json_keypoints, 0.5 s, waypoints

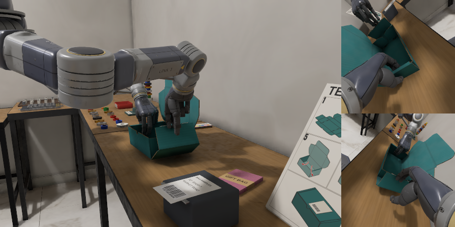R 509 -185 885, 2 5 -100, 16 99 5, 52, tips 15 13 125, 23 79 125, 7 81 126, -10 40 66, -21 39 59. L 503 109 798, 1 -2 -100, -9 100 -2, 6, tips 14 -33 124, 23 -54 124, 6 -55 124, -11 -44 54, -22 -41 51. Base. Camera 188 -967 1095, 36 91 -20, 93 -37 -3
{"right": {"points": [506.6, -190.4, 1004.9, 502.9, -220.3, 883.3, 514.5, -149.3, 886.8], "thumb": [15.4, 13.1, 124.7], "index": [23.4, 79.0, 125.0], "middle": [6.6, 81.2, 125.7], "ring": [-9.9, 40.5, 66.4], "little": [-21.4, 39.0, 59.3]}, "left": {"points": [501.1, 110.6, 918.1, 501.7, 121.9, 797.9, 504.0, 95.6, 798.4], "thumb": [14.1, -33.2, 124.4], "index": [23.0, -54.4, 124.1], "middle": [6.4, -54.7, 124.3], "ring": [-10.6, -43.5, 54.3], "little": [-22.3, -41.5, 51.3]}, "base": [0.0, 0.0, 0.000]}

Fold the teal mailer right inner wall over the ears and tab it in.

{"right": {"points": [506.1, -143.2, 985.1, 506.1, -155.7, 860.3, 511.7, -84.4, 874.4], "thumb": [15.3, 13.2, 124.7], "index": [24.4, 81.0, 125.9], "middle": [6.4, 81.2, 125.5], "ring": [-10.0, 40.6, 66.4], "little": [-21.2, 38.9, 59.1]}, "left": {"points": [501.5, 110.4, 907.6, 499.8, 118.5, 787.4, 501.6, 98.5, 787.7], "thumb": [15.8, -44.0, 121.4], "index": [23.3, -54.0, 124.0], "middle": [6.3, -53.5, 123.9], "ring": [-10.8, -43.7, 55.9], "little": [-21.6, -40.9, 51.5]}, "base": [0.1, 0.0, 0.000]}
